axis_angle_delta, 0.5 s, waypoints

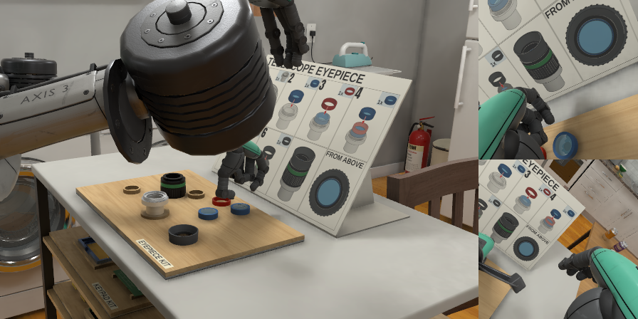R 516 -147 313, 0 0 -100, 100 0 0, 96, tips 15 -12 123, 21 106 124, 4 106 125, -13 107 122, -28 104 102. L 619 -6 48, -1 0 -100, -98 -20 1, 30, tips 16 -16 107, 16 -78 108, 6 -44 74, -10 -40 66, -21 -39 60. Camera 44 -739 398, 59 76 -29, 80 -60 3

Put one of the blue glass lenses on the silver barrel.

right position: 0.0 0.0 0.0
left position: 0.6 1.3 -0.4; thumb: 0.0 0.0 0.0; index: 0.0 0.0 0.0; middle: 0.0 0.0 0.1; ring: 0.0 0.0 0.0; little: 0.0 0.0 0.1
